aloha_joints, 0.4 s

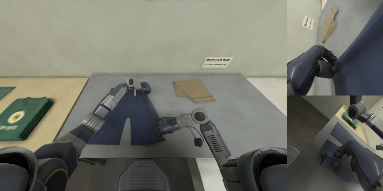R joints 90 30 -98 119 74 -90 -60, 296 -103 934, 0 16 -99, -1 99 16, 0, tips 15 43 122, 21 58 125, 4 57 124, -12 53 122, -27 54 109. L joints 7 50 -43 55 -123 56 115, 635 -14 900, 34 -1 -94, -18 98 -7, 1, tips 16 -44 122, 21 -59 125, 4 -60 125, -13 -55 121, -27 -57 109. Torso joints 636. Base. Head 0 50. Camera 111 -1 1493, 64 0 -77, 0 -100 0
[0.114, 0.866, -0.751, 0.954, -2.152, 0.983, 2.008, 0.01, 0.016, -0.044, 0.122, 0.021, -0.059, 0.125, 0.004, -0.060, 0.125, -0.013, -0.055, 0.121, -0.027, -0.057, 0.109, 1.568, 0.519, -1.719, 2.078, 1.286, -1.567, -1.048, 0.00, 0.015, 0.043, 0.122, 0.021, 0.058, 0.125, 0.004, 0.057, 0.124, -0.012, 0.053, 0.122, -0.027, 0.054, 0.109, 0.636, 0.000, 0.000, 0.000, 0.003, 0.870]

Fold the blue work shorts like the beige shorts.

[0.127, 0.866, -0.747, 0.971, -2.141, 0.994, 1.995, 0.00, 0.018, -0.062, 0.114, 0.020, -0.046, 0.120, 0.004, -0.053, 0.122, -0.013, -0.055, 0.121, -0.027, -0.056, 0.109, 1.536, 0.510, -1.681, 2.090, 1.308, -1.573, -1.023, 0.00, 0.018, 0.062, 0.114, 0.020, 0.044, 0.120, 0.004, 0.052, 0.122, -0.012, 0.053, 0.122, -0.027, 0.054, 0.109, 0.636, 0.000, 0.000, 0.000, 0.003, 0.870]
